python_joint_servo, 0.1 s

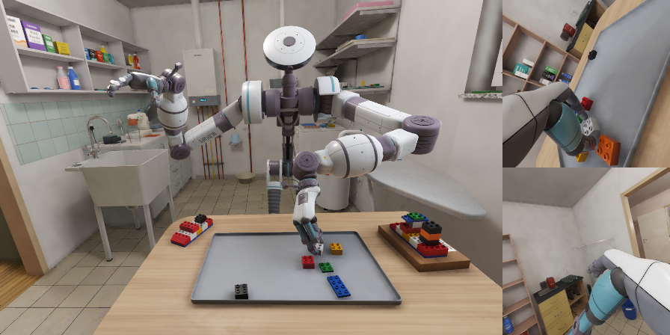R joints 22 59 46 136 -139 78 -99, 568 -548 495, 82 20 -54, 45 -80 39, 119, tips 21 -14 152, 30 130 154, 6 130 155. L joints 98 34 -95 109 26 -80 55, 737 56 33, 19 38 -91, -93 36 -4, 23, tips 21 -27 153, 22 -87 155, 9 -54 93. Torso joints 469. Camera 1380 -53 482, -95 -12 -29, -11 99 -5
right.servo_j([0.377, 1.031, 0.805, 2.367, -2.418, 1.354, -1.731])
right.gripper.move(0.119)
right.move_thumb(0.021, -0.014, 0.152)
right.move_index(0.030, 0.130, 0.154)
right.move_middle(0.006, 0.130, 0.155)
left.servo_j([1.708, 0.592, -1.650, 1.904, 0.461, -1.391, 0.967])
left.gripper.move(0.023)
left.move_thumb(0.021, -0.027, 0.153)
left.move_index(0.022, -0.087, 0.155)
left.move_middle(0.009, -0.054, 0.093)
torso.move(0.469)

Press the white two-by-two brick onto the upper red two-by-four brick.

left.servo_j([1.702, 0.592, -1.652, 1.903, 0.453, -1.388, 0.971])
left.gripper.move(0.017)
left.move_thumb(0.021, -0.031, 0.153)
left.move_index(0.022, -0.082, 0.155)
